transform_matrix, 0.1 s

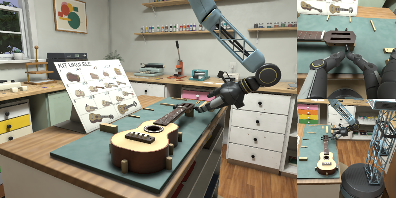R 455 18 70, 82 -3 -58, -3 -100 1, 3, tips 0 -16 176, 30 124 157, 0 10 178, -30 122 159. Base. Camera 256 908 307, 46 -86 -22, -88 -47 1
matrix: 0.577 -0.028 0.816 0.455 -0.011 -1.000 -0.027 0.018 0.817 0.007 -0.577 0.070; gripper: 0.003; thumb: 0.000 -0.016 0.176; index: 0.030 0.124 0.157; middle: 0.000 0.010 0.178; ring: -0.030 0.122 0.159
base: 0.000 0.000 0.000

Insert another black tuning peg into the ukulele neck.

matrix: 0.578 -0.029 0.816 0.455 -0.011 -1.000 -0.028 0.018 0.816 0.007 -0.578 0.070; gripper: 0.000; thumb: 0.000 -0.012 0.176; middle: 0.000 0.007 0.178; ring: -0.030 0.125 0.156
